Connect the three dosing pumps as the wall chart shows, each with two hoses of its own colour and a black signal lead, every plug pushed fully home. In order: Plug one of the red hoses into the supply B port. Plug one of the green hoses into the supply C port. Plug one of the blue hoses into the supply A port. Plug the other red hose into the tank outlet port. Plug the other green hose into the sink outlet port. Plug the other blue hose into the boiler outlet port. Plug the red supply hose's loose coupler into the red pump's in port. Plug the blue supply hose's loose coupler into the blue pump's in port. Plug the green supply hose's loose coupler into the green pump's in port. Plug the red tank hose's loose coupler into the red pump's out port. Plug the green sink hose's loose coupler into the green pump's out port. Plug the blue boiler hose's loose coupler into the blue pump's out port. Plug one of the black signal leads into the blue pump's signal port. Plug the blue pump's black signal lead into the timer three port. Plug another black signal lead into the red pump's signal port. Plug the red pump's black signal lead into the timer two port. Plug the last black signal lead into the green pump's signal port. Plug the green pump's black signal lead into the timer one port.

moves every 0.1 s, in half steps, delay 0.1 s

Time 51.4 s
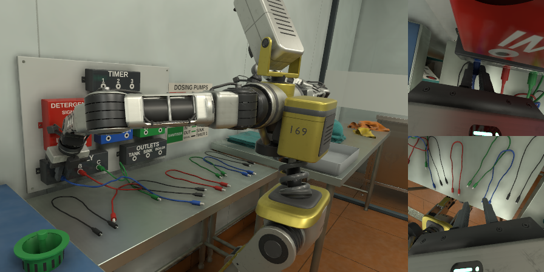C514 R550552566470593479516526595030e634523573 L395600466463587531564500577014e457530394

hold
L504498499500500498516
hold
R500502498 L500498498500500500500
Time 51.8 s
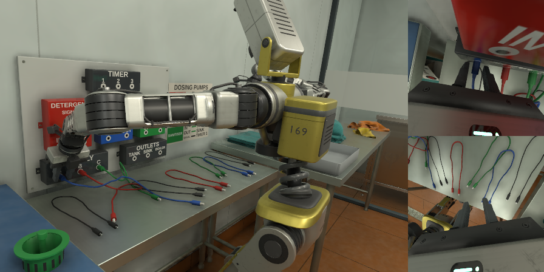C514 R550552566470593479516526595030e634523573 L396600466463588531564500577030e457530394

hold
R499506494500492500500 L505492495
R495512485502480502500 L514474489
R489524471505462503500 L527450477500500498500
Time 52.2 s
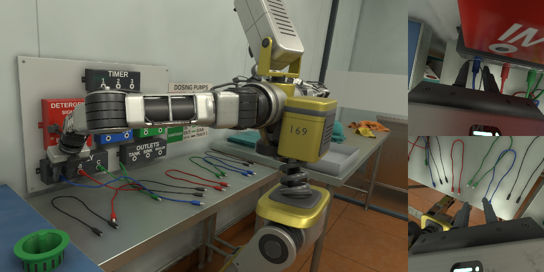C514 R549553564471593478509525596030e634523573 L397598465463587531564500577030e458529392

R483536458505444505500 L542432462501498496500
R481544446505432507500 L555420450502498489500
R480546442506426509500 L563418441504498485500
R478546443504424510500 L566422436505496481500
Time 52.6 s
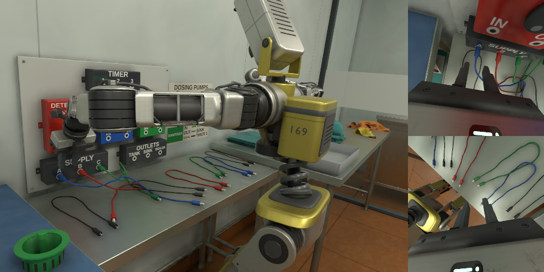C514 R546561555478593471468522592030e629524577 L406583457467589532563496578030e463526382

R478548443502424510500 L568428432504496477500
R478548443500424512500 L570430432506496475500
R480548442500424510500 L570428432506498475500
R480548442498424511500e418530522 L568430432506498477500
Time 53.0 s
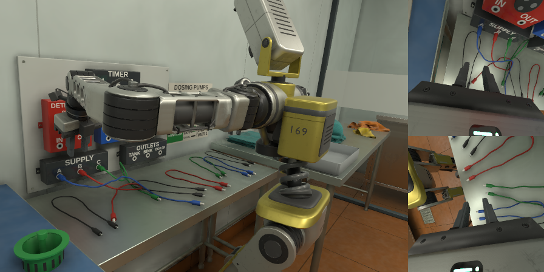C514 R541571543490592462422516560030e617529583 L421567442480592535559483579030e475525368

R478548443496424511500 L566434436506498477500
R478546443496424511500 L558444446505498481500
R480546442495424509500 L542458459504500485500
R479548445493424507500 L524474476502500489500
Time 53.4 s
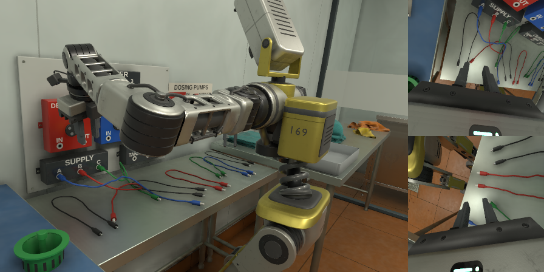C514 R536582530507591459401510506030e598537587 L434554429492592538554472579030e485527360

R479548445491424506500 L509490490
R478548443490424504500 L502498498
R480548442490422504500e395536467
R481550444490424504500e400532458
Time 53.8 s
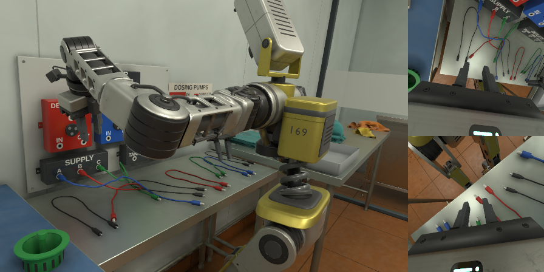C514 R532593518527589463414506450030e576547584 L436552427495592539553469579030e487527359

R481552448490430502500
R485550458492444499500
R489544473496464501500
R496534487498482502500
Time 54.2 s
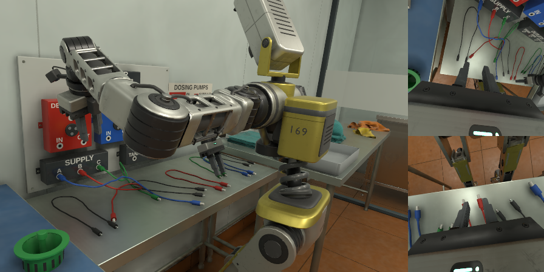C514 R528605507543587475448501414030e555555573 L436552427495592539553469579030e487527359

R497518494498494502500
R498506498
R500500500500500500500
hold
R500500500
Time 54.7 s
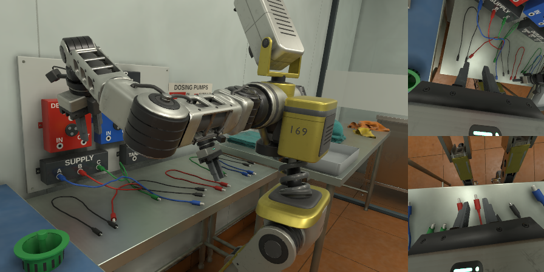C514 R528607506544587476451500413030e554557572 L436552427495592539553469579030e487527359

hold
R500514500
R502536500
R504548499
R502542500
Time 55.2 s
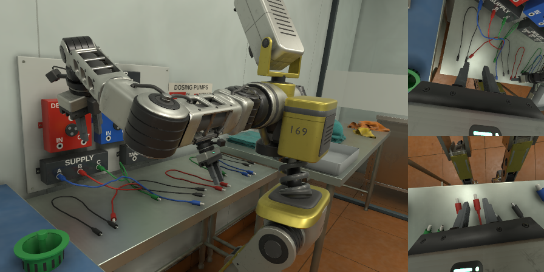C514 R528613506544587475451500413030e555559571 L436552427495592539553469579030e487527359

R500528500
R500516500
R500506500500500500470
R500502500
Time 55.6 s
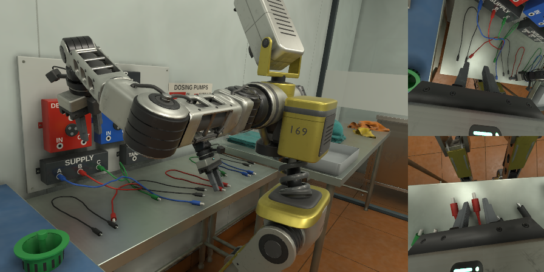C514 R528617506544587475451500413030e555561570 L436552427495592539553469579030e487527359

hold
hold
R500488500
R500470500
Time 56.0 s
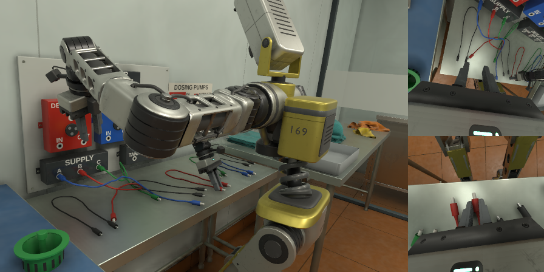C514 R528617506544587475451500413014e555561570 L436552427495592539553469579030e487527359

R500440500
R500410500
R488392502500504500500e482448515
R468388505500512498500
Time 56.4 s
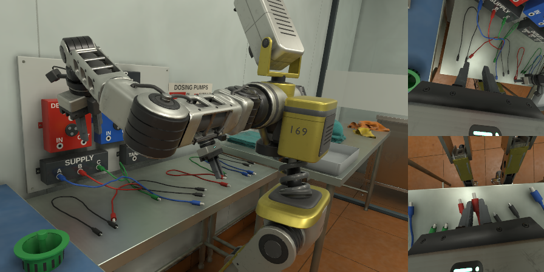C514 R527599506543587475450500414014e553553573 L436552427495592539553469579030e487527359

R437414511500524498500
R405460514500536498500
R387494515500544500500
R383512516500550500500
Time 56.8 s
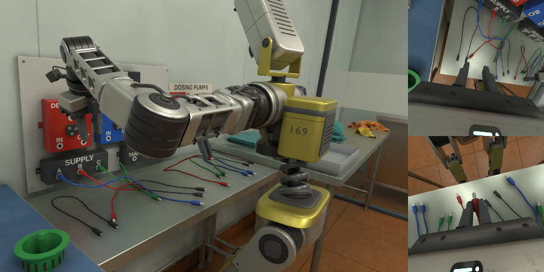C514 R512588509538586467434501425014e548547572 L436552427495592539553469579030e487527359

R389516515500556502500
R400518511500566502500e488502490
R412516507500576502500e500502500
R423514501500584502500e511508506
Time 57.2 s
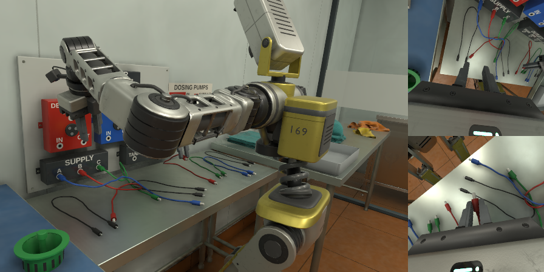C514 R487591512516586452405501468015e543548568 L436552427495592539553469579030e487527359

R431514499502590502500e518510511
R437512498500592502500e518510511
R439512500500592500500
R443510499500592500500
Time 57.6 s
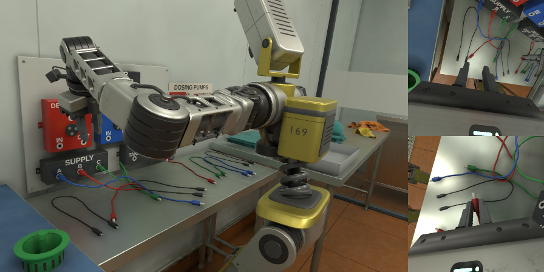C514 R475593511487587452404500527015e546549570 L436552427495592539553469579030e487527359

R445510501500592500500
R450510504500592502500
R456512505500594500500
R461512507500596500500
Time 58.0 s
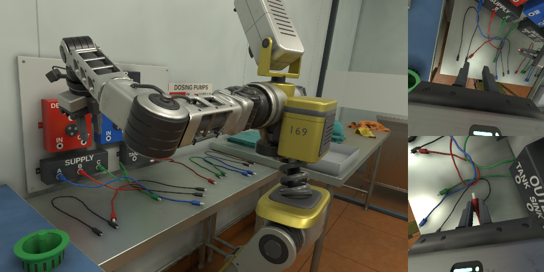C514 R462596512457587475450500587015e544551568 L436552427495592539553469579030e487527359

R461510511500598500500
R464510512500598500500
R466512514500596500500
R466510514500594502500e447506426
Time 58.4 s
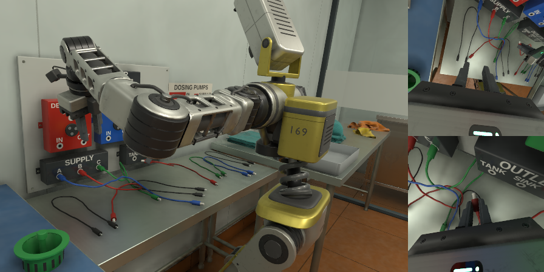C514 R454598515451587510519500598015e535555556 L436552427495592539553469579030e487527359

R473508509500580502500
R483506505500558500500
R490506504500536500500
R494502503500518500500
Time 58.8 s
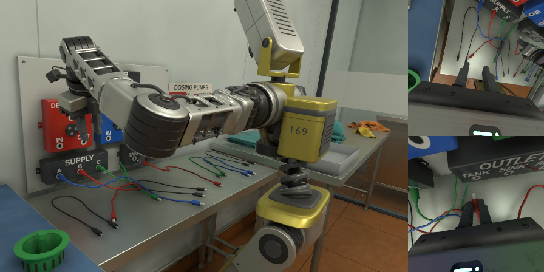C514 R450599516460587530561500579015e528555544 L436552427495592539553469579030e487527359

hold
hold
hold
hold
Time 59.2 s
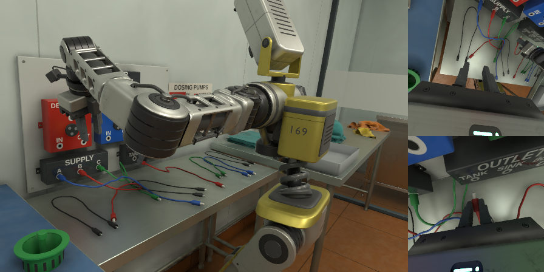C514 R449599516461587531563500578015e528555543 L436552427495592539553469579030e487527359

R491502518500502500500
R483502533
R481500530500502498500
R485500519
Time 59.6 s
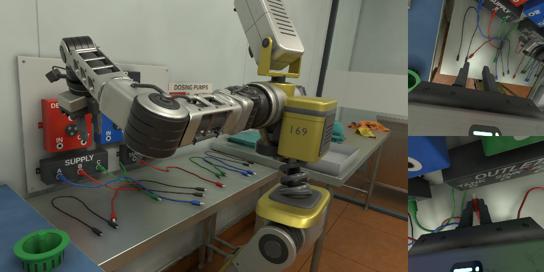C514 R447600521462587532564500577015e527554544 L436552427495592539553469579030e487527359

R484500513
R484500513
R480500515
R477498518500500502500
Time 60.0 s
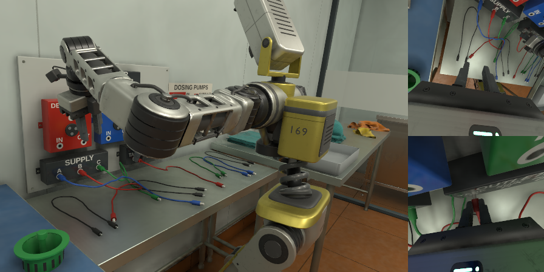C514 R444600524463587532564499577015e526553543 L436552427495592539553469579030e487527359

R477498518
R477498518
R491498508
R500500500
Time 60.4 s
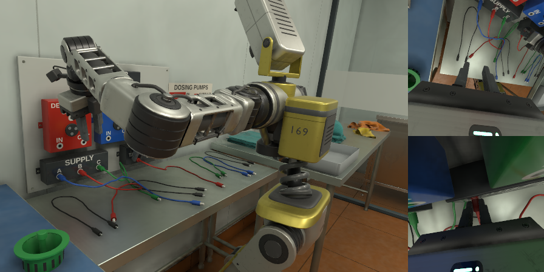C514 R442600525464588531564499577015e526552541 L436552427495592539553469579030e487527359

R502500500
hold
hold
R500498498500500500516
hold
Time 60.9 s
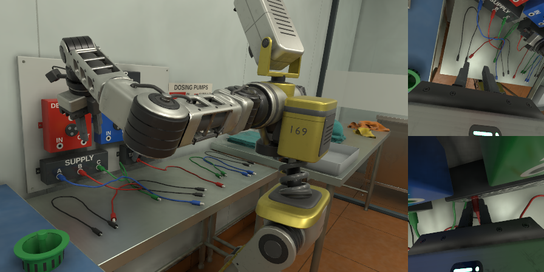C514 R442600525462587532564500577015e526553542 L436552427495592539553469579030e487527359

hold
R502500500
R504498499
R511482492e500488510
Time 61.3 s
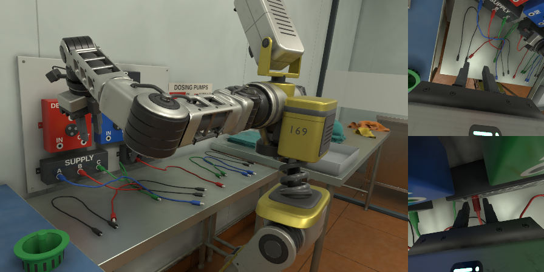C514 R442600525462587532564500577031e526553542 L436552427495592539553469579030e487527359

R521460482500494500500
R532444474500470500500
R538444473500446500500
R537466480500426500500
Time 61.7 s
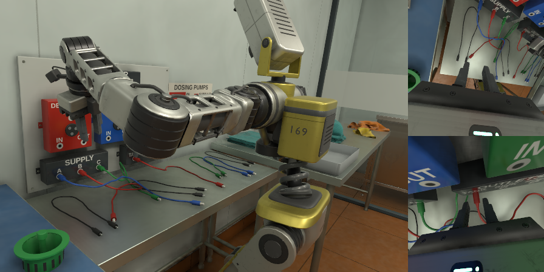C514 R448591520457587526552500586031e530550551 L436552427495592539553469579030e487527359

R538494485500412500500
R545508488500406498500e561502571
R555508489500408500500e562498565
R565508491500412500500
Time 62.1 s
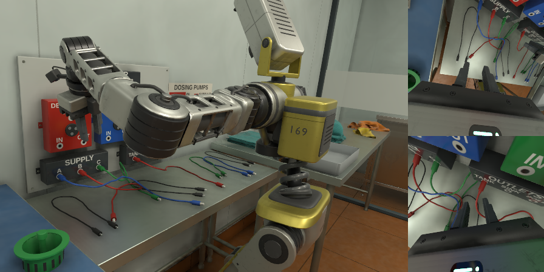C514 R457589517451587495490500599031e542550566 L436552427495592539553469579030e487527359

R576510493500416500500
R583508498498420500500
R588508505498424498500
R593508513500426498500
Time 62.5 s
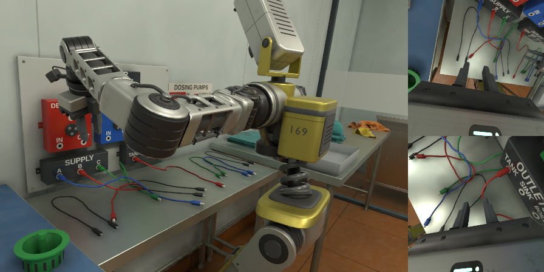C514 R474590516462587467434500575031e556550575 L436552427495592539553469579030e487527359

R596508518500428498500
R597508524500430498500
R596508530500432500500
R598508538500434500500
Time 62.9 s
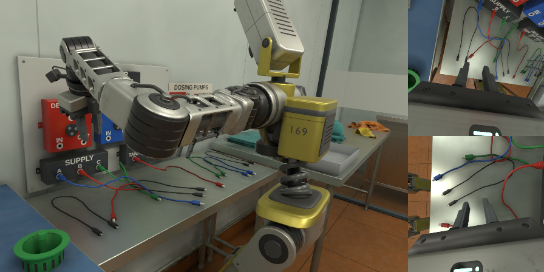C514 R492592519481587454407500537031e565550580 L436552427495592539553469579030e487527359

R597508545500436498500
R596512551500438498500
R592516555500440498500e547486512
R585532557500444498500e542490509
